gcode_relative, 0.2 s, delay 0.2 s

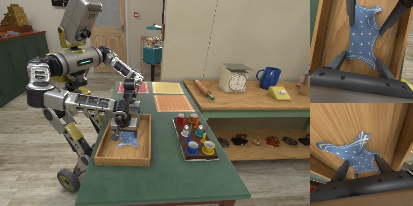R 510 -166 22, -17 38 -91, -91 -42 0, 76. L 466 -83 22, 17 -33 -93, -89 -45 0, 85. Base. Camera 907 -696 543, -38 80 -46, 89 45 4

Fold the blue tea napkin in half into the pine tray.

T1 G91 G1 X0.0 Y0.1 Z2.2 A0.0 B0.0 C0.0 S76.1
T2 G91 G1 X-0.3 Y-0.4 Z2.3 A0.0 B0.0 C0.0 S85.5
